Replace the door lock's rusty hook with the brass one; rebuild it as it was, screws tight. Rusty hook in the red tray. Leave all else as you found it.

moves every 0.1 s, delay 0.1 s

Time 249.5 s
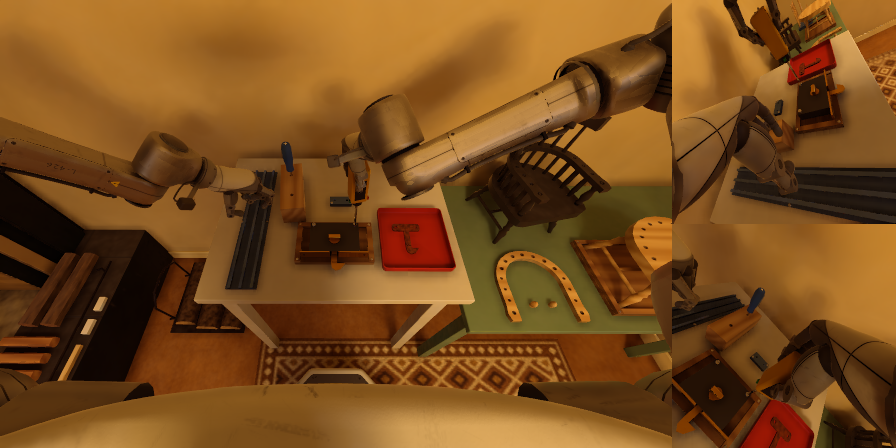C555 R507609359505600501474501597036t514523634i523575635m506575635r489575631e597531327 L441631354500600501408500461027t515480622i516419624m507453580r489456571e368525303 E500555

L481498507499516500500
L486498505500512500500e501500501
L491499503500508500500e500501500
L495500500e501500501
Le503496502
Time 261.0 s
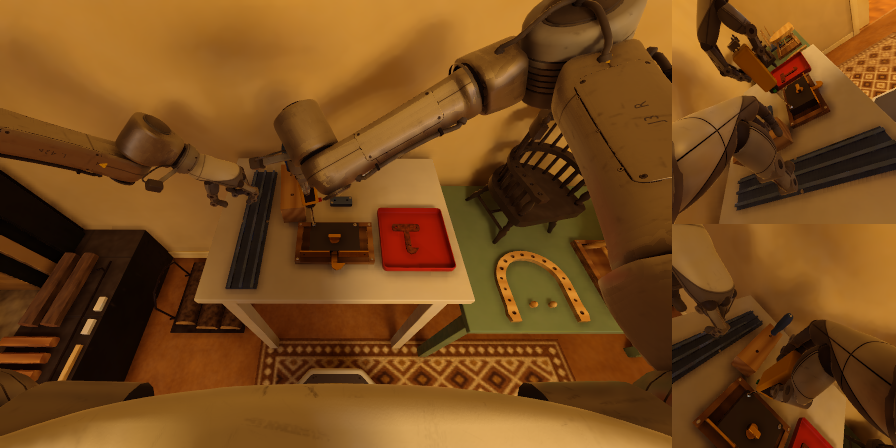C555 R477612360505600499476502597036t514523634i525575635m507575635r489575631e566535336 L433630357501600500402501482027t515480622i516419624m507453580r489456571e369526304 E500555

hold
hold
hold
R503506499
hold
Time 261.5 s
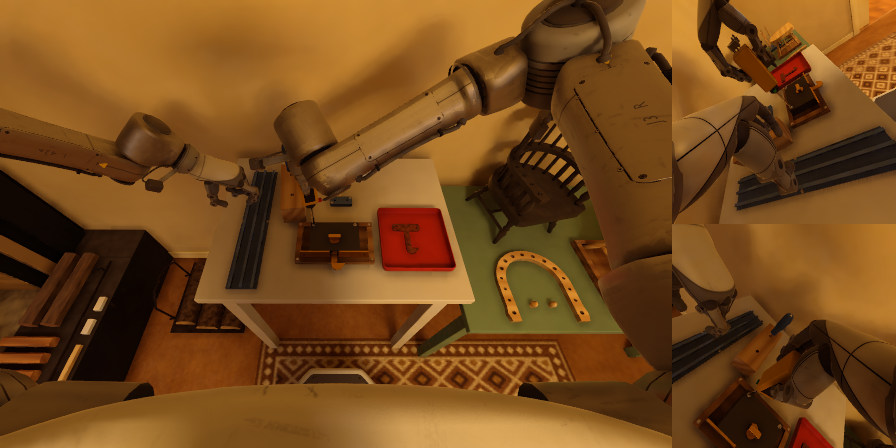C555 R477612360505600499476502597036t514523634i525575635m507575635r489575631e566535336 L433630357501600500402501482027t515480622i516419624m507453580r489456571e369526304 E500555

hold
hold
R502506499
hold
R502506498
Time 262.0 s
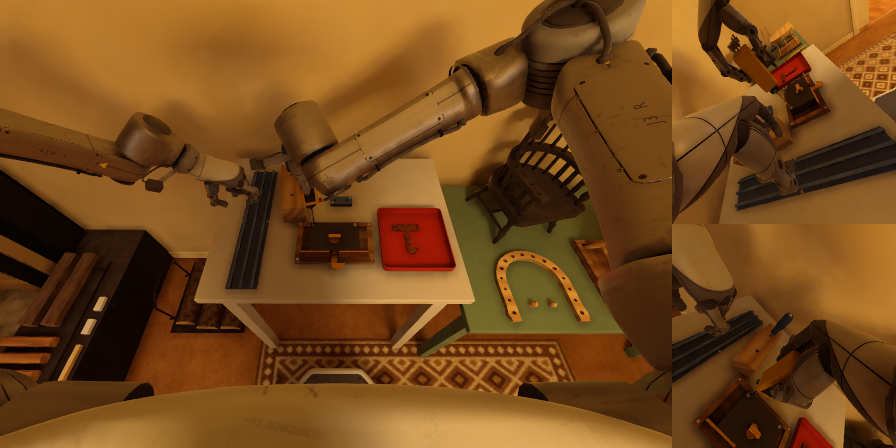C555 R477613360505600499476502597036t514523634i525575635m507575635r489575631e566535336 L433630357501600500402501482027t515480622i516419624m507453580r489456571e369526304 E500555

R502507498
hold
hold
hold
hold
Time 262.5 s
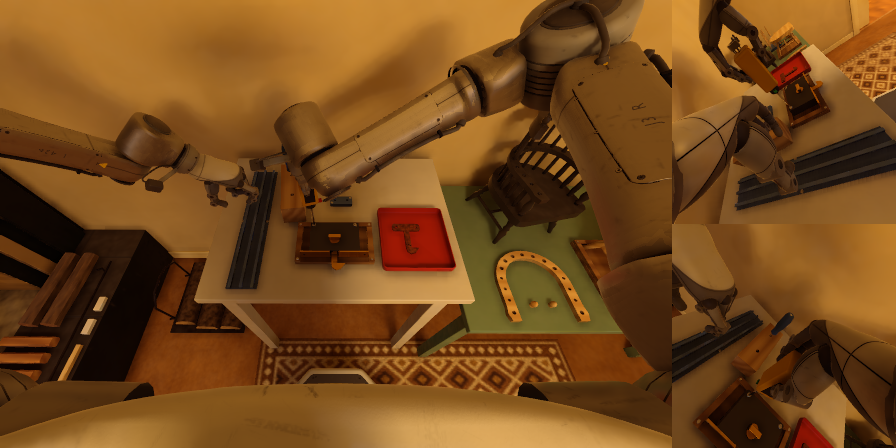C555 R477613360505600499476502597036t514523634i525575635m507575635r489575631e566535337 L433630357501600500402501482027t515480622i516419624m507453580r489456571e369526304 E500555

R502507499
hold
R503507498
R503507498
hold
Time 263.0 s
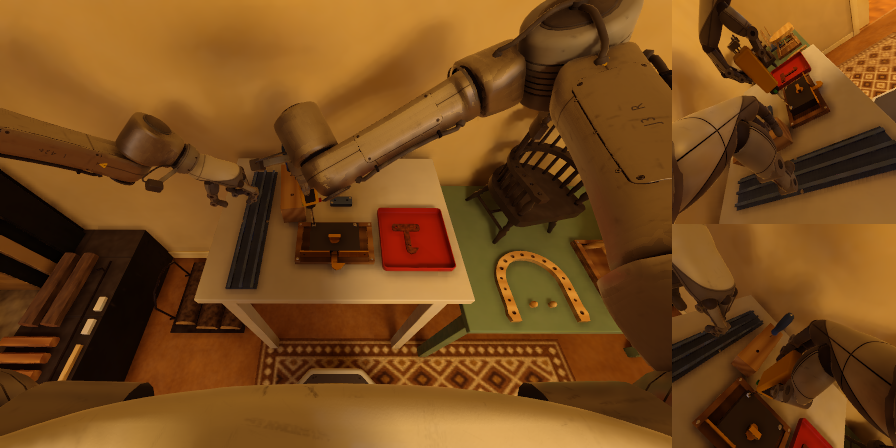C555 R477613361505600499475502597036t514523634i526574635m508576635r489576631e567535336 L433630357501600500402501482027t515480622i516419624m507453580r489456571e369526304 E500555

hold
hold
hold
hold
hold
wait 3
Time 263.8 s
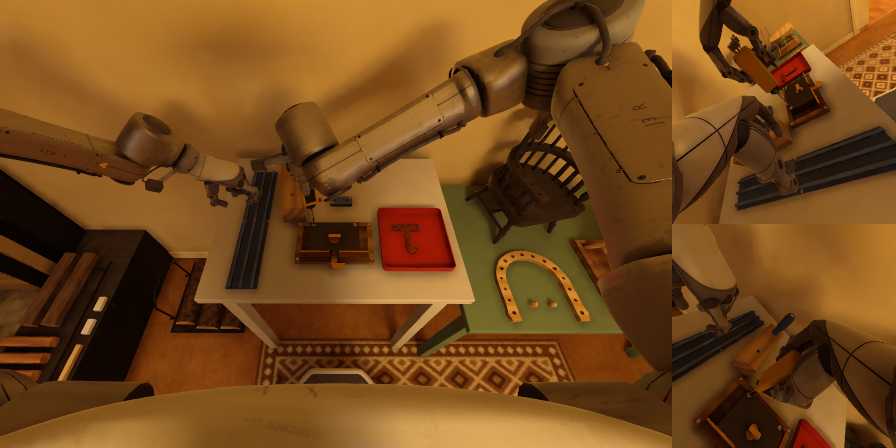C555 R477613360505600499475502597036t514523634i526574635m508576635r489576631e567535337 L433630357501600500402501482027t515480622i516419624m507453580r489456571e369526304 E500555

hold
hold
R502506498500499500500
R502505498500496500500
R503504498500494500500
R503501497500493500500
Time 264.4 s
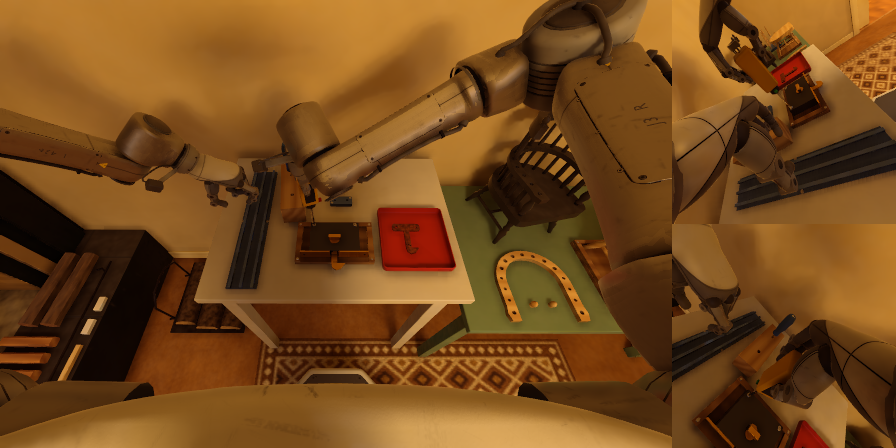C555 R477613360505600499472502596036t514523634i526574635m507576635r489576631e567535336 L433630357501600500402501482027t515480622i516419624m507453580r489456571e369526304 E500555

R502496497500495500500
R502490499500497500500
R501481499500499501500
R499476501
R491479513500503501500e489479498
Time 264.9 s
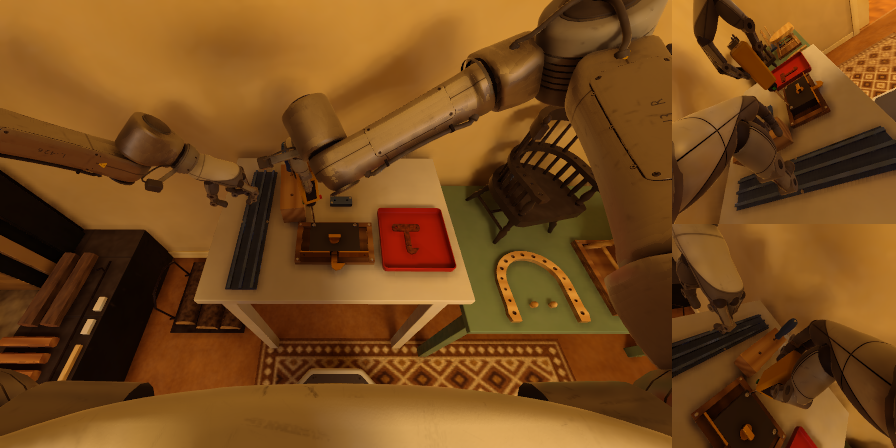C555 R477608359505600499465503593036t514523634i525575635m507576635r489575631e570531335 L433630357501600500402501482027t515480622i516419624m507453580r489456571e369526303 E500555

R482486527500506501500
R475491537500507501500
R474494541500507501500
R476496538501507501500
R481498531501506501500
